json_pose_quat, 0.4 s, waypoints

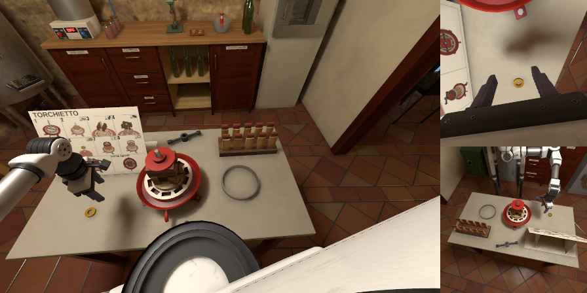R 627 291 134, -1 -1 -100, -100 -9 1, 64. Base. Camera 242 -25 693, 60 -21 -77, -33 -95 0
{"arm": {"position": [0.627, 0.291, 0.134], "rotation": [0.006, 0.738, -0.674, -0.001], "gripper": 0.064}, "base": [0.000, 0.000, 0.000]}

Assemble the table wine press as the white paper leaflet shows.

{"arm": {"position": [0.623, 0.390, 0.053], "rotation": [0.005, 0.795, -0.606, -0.004]}}
